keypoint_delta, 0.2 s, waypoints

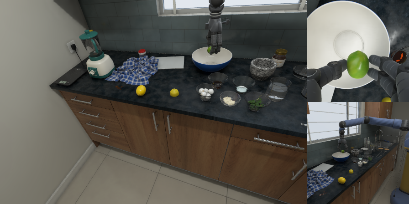R 293 480 970, -1 100 -1, 9 -1 -100, 41, tips 0 -31 177, 15 32 178, -15 31 178. Camera 641, -9 66 74, 99 14 0

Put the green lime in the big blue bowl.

R528504533502499487499501517t500510497i500492498m500492498
